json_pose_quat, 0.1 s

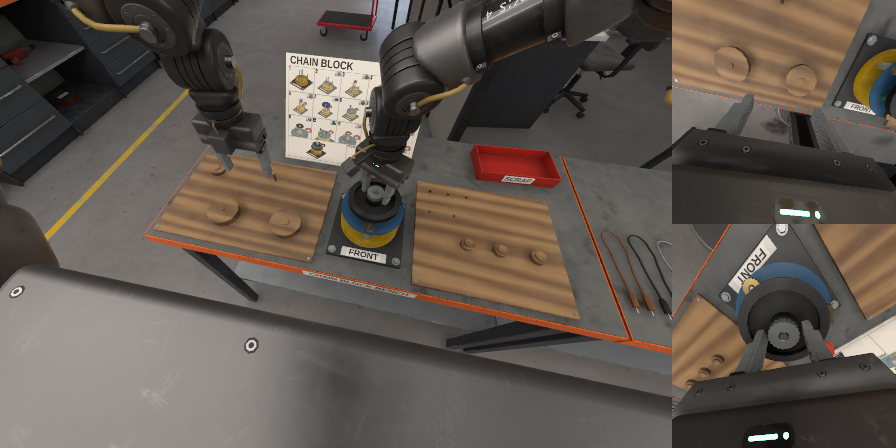R 484 -11 146, 0 0 -100, 51 86 0, 49. L 442 270 214, 0 1 -100, -3 -100 -1, 80. Base. Camera 118 13 587, 51 10 -86, 19 -98 0
{"right": {"position": [0.484, -0.011, 0.146], "rotation": [0.001, 0.262, 0.965, -0.001], "gripper": 0.049}, "left": {"position": [0.442, 0.270, 0.214], "rotation": [0.003, -1.000, 0.013, -0.002], "gripper": 0.080}, "base": [0.000, 0.000, 0.000]}

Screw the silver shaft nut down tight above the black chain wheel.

{"right": {"position": [0.483, -0.011, 0.146], "rotation": [0.001, 0.146, 0.989, -0.001], "gripper": 0.031}, "left": {"position": [0.441, 0.270, 0.214]}}
